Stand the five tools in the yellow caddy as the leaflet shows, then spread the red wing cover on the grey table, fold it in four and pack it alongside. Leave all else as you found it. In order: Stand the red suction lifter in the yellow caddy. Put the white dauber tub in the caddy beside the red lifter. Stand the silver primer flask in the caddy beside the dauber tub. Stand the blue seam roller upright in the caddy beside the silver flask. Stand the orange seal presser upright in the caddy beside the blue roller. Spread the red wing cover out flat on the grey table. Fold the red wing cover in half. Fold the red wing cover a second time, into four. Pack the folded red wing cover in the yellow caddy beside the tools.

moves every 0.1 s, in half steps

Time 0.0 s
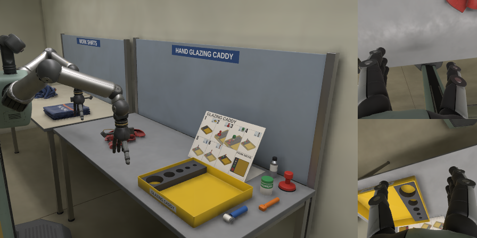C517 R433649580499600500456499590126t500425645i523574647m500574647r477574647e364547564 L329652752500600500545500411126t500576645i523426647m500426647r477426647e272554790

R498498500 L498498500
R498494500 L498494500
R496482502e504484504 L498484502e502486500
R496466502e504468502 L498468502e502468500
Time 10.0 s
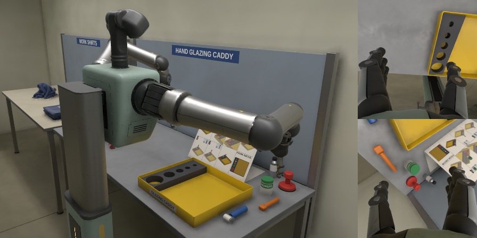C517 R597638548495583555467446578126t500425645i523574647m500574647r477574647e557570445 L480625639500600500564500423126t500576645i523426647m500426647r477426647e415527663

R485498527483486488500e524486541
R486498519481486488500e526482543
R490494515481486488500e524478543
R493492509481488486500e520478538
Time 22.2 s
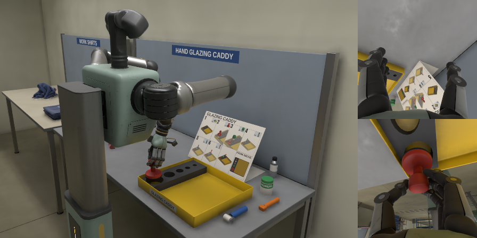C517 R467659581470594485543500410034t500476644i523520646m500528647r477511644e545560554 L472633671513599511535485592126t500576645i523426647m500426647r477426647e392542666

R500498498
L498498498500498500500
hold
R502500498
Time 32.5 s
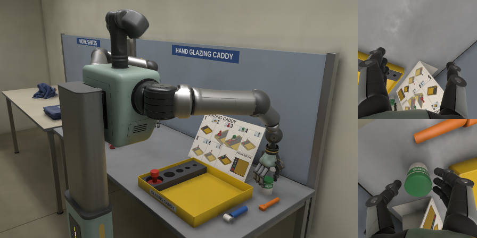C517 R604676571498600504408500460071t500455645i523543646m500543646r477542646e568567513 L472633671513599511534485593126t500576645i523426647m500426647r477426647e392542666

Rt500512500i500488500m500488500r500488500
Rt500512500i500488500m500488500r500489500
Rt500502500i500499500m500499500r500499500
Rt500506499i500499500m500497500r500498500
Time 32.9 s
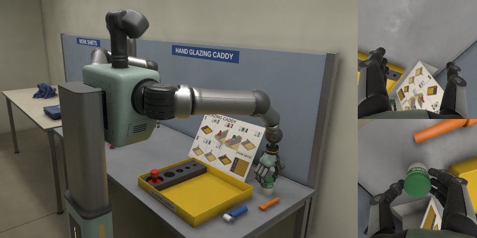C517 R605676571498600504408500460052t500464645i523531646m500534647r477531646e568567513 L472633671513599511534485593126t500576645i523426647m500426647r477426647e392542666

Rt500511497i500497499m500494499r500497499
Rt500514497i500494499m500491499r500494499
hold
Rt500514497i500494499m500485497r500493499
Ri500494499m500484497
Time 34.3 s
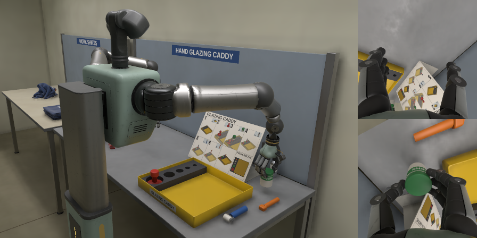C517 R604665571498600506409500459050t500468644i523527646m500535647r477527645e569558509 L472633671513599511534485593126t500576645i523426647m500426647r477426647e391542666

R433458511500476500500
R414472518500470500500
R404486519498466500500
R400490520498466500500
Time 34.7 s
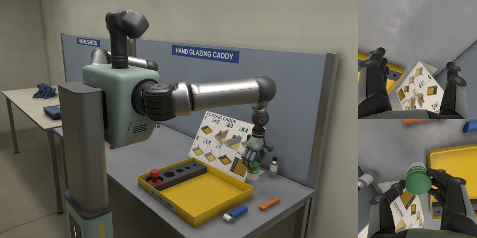C517 R588657574497600505418500442050t500468644i523527646m500535647r477527645e569552506 L472633671513599511534485593126t500576645i523426647m500426647r477426647e392542666

R398492520500466500500
R398494520500464500500
R400496520500464500500e493490531
R400498520500464500500e490490539
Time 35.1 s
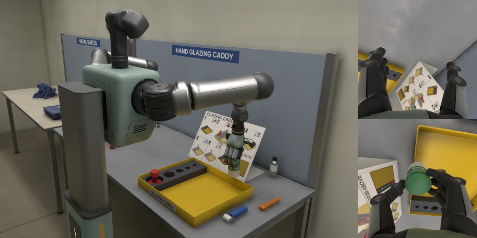C517 R565656578497600503437500423050t500468644i523527646m500535647r477527645e568550510 L472633671513599511534485593126t500576645i523426647m500426647r477426647e392542666

R400500518500466502500e488496545
R398500520500466502500
R398498520500464500500
R400498518500464500500
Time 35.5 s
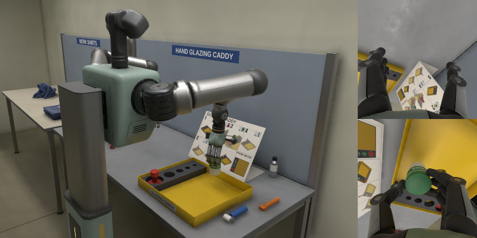C517 R540656584496600502463500407050t500468644i523527646m500535647r477527645e565549520 L472633671513599511534485593126t500576645i523426647m500426647r477426647e392542666

R400498518500466502500
R400498518502466502500
R400498518502466500500
R400498518500464500500
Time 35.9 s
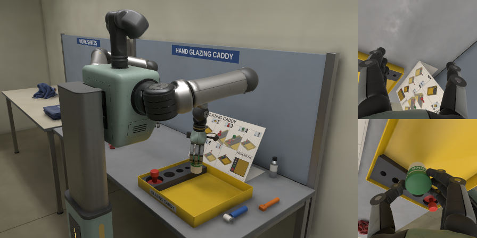C517 R518656588495600501489501401050t500468644i523527646m500535647r477527645e559549533 L471633671513599511534485593126t500576645i523426647m500426647r477426647e392542666

R400500518500464500500e455496572
R400504518500466502500
R406508517500468502500
R408514517502468500500
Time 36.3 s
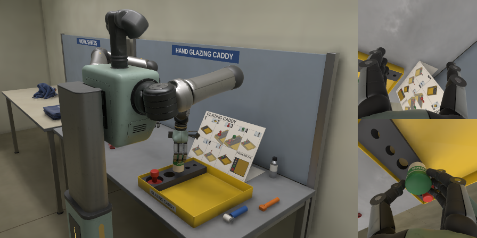C517 R496657592495600499515500401050t500468644i523527646m500535647r477527645e549550549 L471633672513599511534485593126t500576645i523426647m500426647r477426647e392542666

R426514513502474500500
R447510507500482502500
R472504503500490502500
R490500499
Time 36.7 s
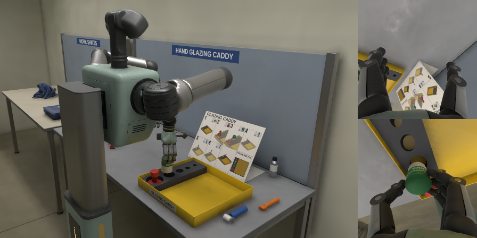C517 R484659595494600498530500405050t500468644i523527646m500535647r477527645e541552557 L471633672513599511534485593126t500576645i523426647m500426647r477426647e392542666

hold
hold
hold
hold
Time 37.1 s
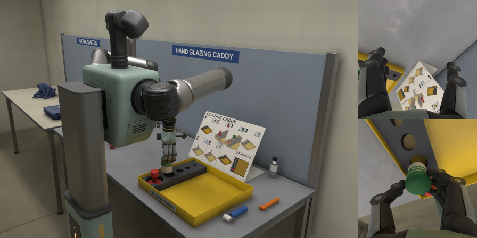C517 R484659595494600499530501405050t500468644i523527646m500535647r477527645e541552557 L471633671513599511534485593126t500576645i523426647m500426647r477426647e392542666

hold
R500498498
hold
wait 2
R504504498498500496500
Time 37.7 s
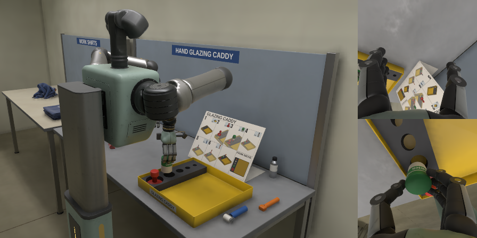C517 R484659595494600499530500405050t500468644i523527646m500535647r477527645e541552557 L471633671513599511534485593126t500576645i523426647m500426647r477426647e392542666

R510508497497500494500
R512514497497500494500
R510520497497500494500
R506522497
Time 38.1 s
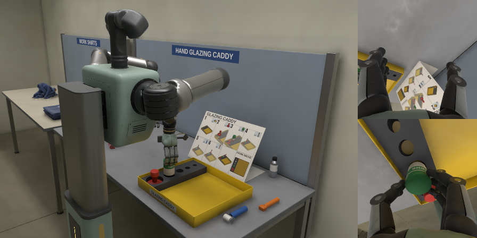C517 R487663595499600496530496405050t500468644i523527646m500535647r477527645e538553559 L471633672513599511534485593126t500576645i523426647m500426647r477426647e392542666

R502518496
R500512498
R500508498
hold
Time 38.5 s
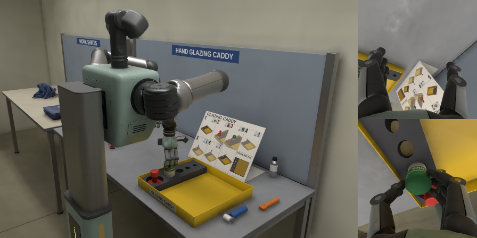C517 R487666595499600496530496405050t500468644i523527646m500535647r477527645e538556560 L471633671513599511534485593126t500576645i523426647m500426647r477426647e392542666

R498500496
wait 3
R500498498
hold
R502498498
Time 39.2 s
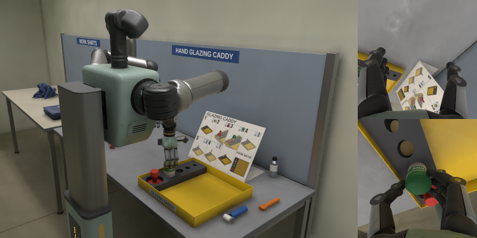C517 R487666595499600496530496405050t500468644i523527646m500535647r477527645e538556560 L471633671513599511534485593126t500576645i523426647m500426647r477426647e392542666

hold
hold
hold
R500502496t500518496i500494499m500483496r500494499
R500508496t500519496m500482496r500493499
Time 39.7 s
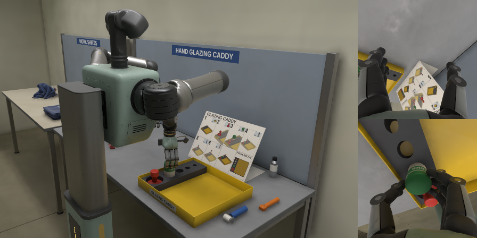C517 R487667595499600496530496405049t500468644i523527646m500535647r477527645e538556560 L471633671513599511534485593126t500576645i523426647m500426647r477426647e392542666

R498514498t500519495i500493499m500481496
R498518498m500482496
R500518498
R500518496t500517496i500494499
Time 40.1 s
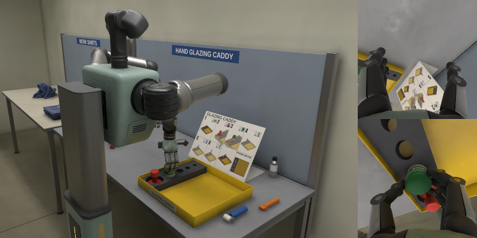C517 R487671595499600496530496405049t500468645i523527646m500535647r477526646e538559560 L471633672513599511534485593126t500576645i523426647m500426647r477426647e392542666

R500514496
R500508498t500513497i500496499m500487498r500496499
R500504498t500504500i500499500m500496500r500499500
Rt500499500i500501500m500501500r500501500
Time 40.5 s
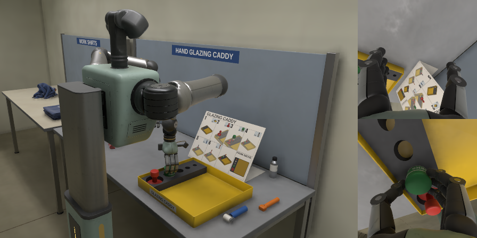C517 R487673595499600496530496405051t500467645i523527646m500535647r477527646e537561560 L471633671513599511534485593126t500576645i523426647m500426647r477426647e392542666

hold
Ri500501500m500501500r500501500
Rt500499500i500501500r500501500
Rt500497500i500503500m500503500r500503500
Rt500493500i500510500m500507500r500510500
Rt500489499i500514500m500510499r500515500
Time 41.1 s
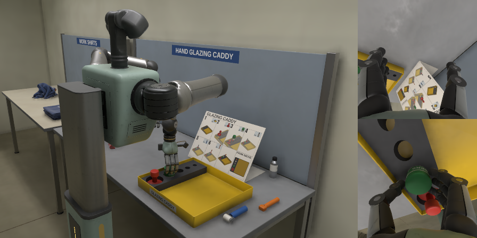C517 R487673595499600496530496405060t500463645i523533646m500541647r477533646e537561560 L471633672513599511534485593126t500576645i523426647m500426647r477426647e392542666

Rt500490500i500513501m500509500
Rt500493500i500508500m500505500
Rm500501500r500504500
Rm500498500
Rm500497500
hold
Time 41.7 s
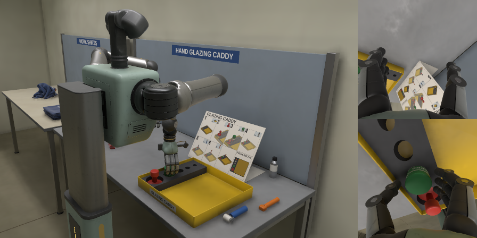C517 R487673595499600496530496405073t500454645i523544646m500545647r477544646e537561560 L471633671513599511534485593126t500576645i523426647m500426647r477426647e392542666

hold
R500482498
R500462498
R500436496
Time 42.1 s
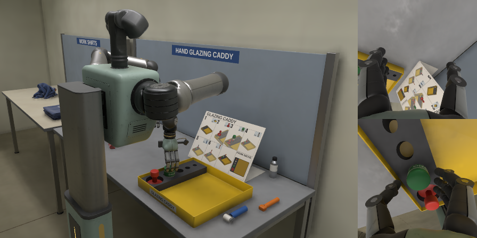C517 R487669595499600496530496405072t500454645i523544646m500544647r477544646e538558560 L471633672513599511534485593126t500576645i523426647m500426647r477426647e392542666

R503418494500502500500t500502500i500498500m500498500r500498500
R520420496502510498500t500505500i500495500m500495500r500495500e520444476
R543434496506520499500e532452463
R571454495510532499500t500505500i500495500m500495500r500495500
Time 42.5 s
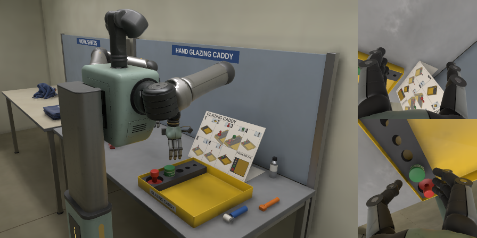C517 R494652595500600500519500402065t500458645i523540646m500540647r477540646e543546554 L471633672513599511534485593126t500576645i523426647m500426647r477426647e392542666

R593472495512542499500t500502500i500499500m500499500r500499500
R605482492514548499500t500510499i500495500m500495500r500495500
R604486488516550500500t500502500i500498500m500498500r500498500
R600490482518554502500t500507499i500496500m500496499r500496500
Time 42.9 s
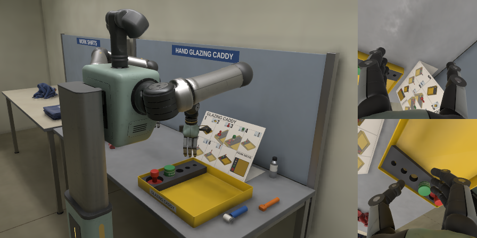C517 R517648594502599511482511402056t500463645i523537646m500537647r477537646e556545537 L472633671513599511534485593126t500576645i523426647m500426647r477426647e392542666

R599492476518558504500t500498500i500501500m500499500r500500501
R597492469520560506500i500501500m500501500
R596492465521562508500i500501500m500501500r500501500e539512389
R598494465523564510500e531516386
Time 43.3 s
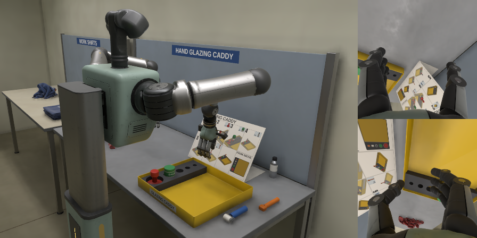C517 R538647588504597524439522424057t500462645i523537646m500537647r477537647e567547514 L471633671513599511534485593126t500576645i523426647m500426647r477426647e392542666

R596494465523562510500e523522388
R594494465523560512500e515528389
R596494465525560514500e506528394
R596494465524558518500e498526397
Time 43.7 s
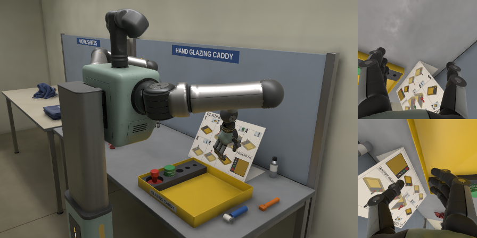C517 R557646583508593537412524459057t500462645i523537646m500537646r477537646e570553489 L472633671513599511534485593126t500576645i523426647m500426647r477426647e392542666

R596496465526556523500e491528403
R596496465526558525500
R595494469526556523500
R593498477524550520500
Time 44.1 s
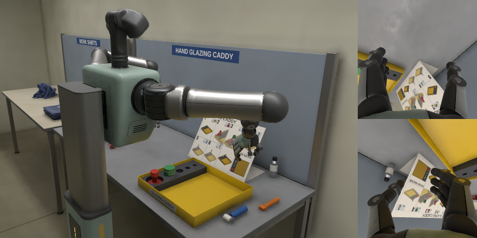C517 R581645576512585551401508509057t500462645i523537646m500537646r477537646e568558469 L472633671513599511534485593126t500576645i523426647m500426647r477426647e392542666

R593502491519540516500
R591508517511524509500
R589514537506512505500e517508556
R586518549e517504576
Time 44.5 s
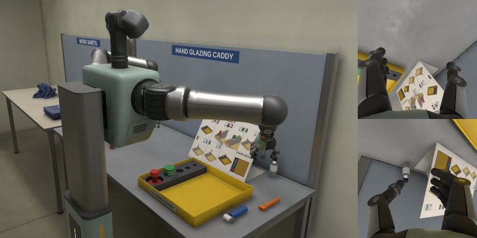C517 R599647579514583555403500525058t500462645i523537646m500537646r477537646e568562472 L472633671513599511534485593126t500576645i523426647m500426647r477426647e392542666

R585518553502502498500
R581518552
R576516546
R555510534
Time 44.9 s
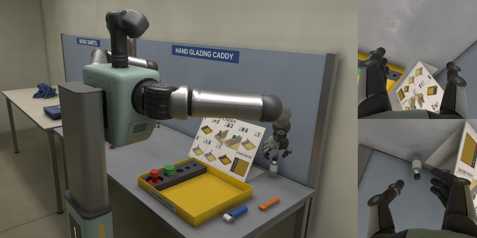C517 R619652592515582555403500526058t500462645i523537646m500537646r477537646e571565489 L472633671513599511534485593126t500576645i523426647m500426647r477426647e392542666

R534506521
R515502510
hold
R498498496
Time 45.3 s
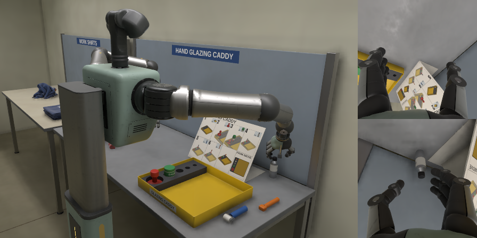C517 R623652594515582555403500526058t500462645i523537646m500537646r477537646e570566495 L472633671513599511534485593126t500576645i523426647m500426647r477426647e392542666

hold
hold
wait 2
R496498500
hold
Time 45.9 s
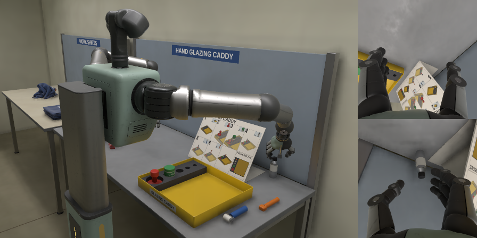C517 R623653594515582555403500526058t500462645i523537646m500537646r477537646e570566495 L472633671513599511534485593126t500576645i523426647m500426647r477426647e392542666

hold
hold
R498506504
R497516512
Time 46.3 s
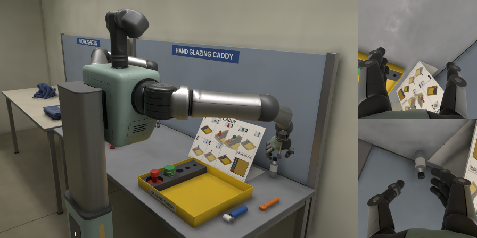C517 R622654595515582555403500526058t500462645i523537646m500537646r477537646e570566496 L472633671513599511534485593126t500576645i523426647m500426647r477426647e392542666

R496530524
R495540532498500500500
R497546534
R499544532500500500500
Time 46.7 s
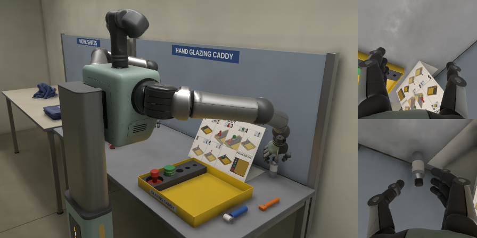C517 R622663602515583555403500526058t500462645i523537646m500537646r477537646e569572505 L472633671513599511534485593126t500576645i523426647m500426647r477426647e392542666

R501540528
R504536524
R504534520
R504530518
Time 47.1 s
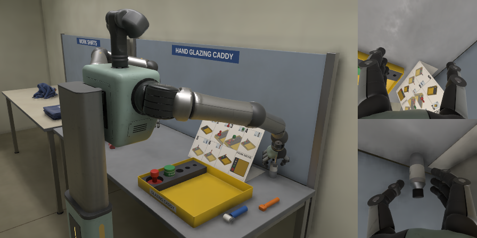C517 R623672608514582555403500526058t500462645i523537646m500537646r477537646e566578515 L472633671513599511534485593126t500576645i523426647m500426647r477426647e392542666

R503522514
R501512508
hold
hold
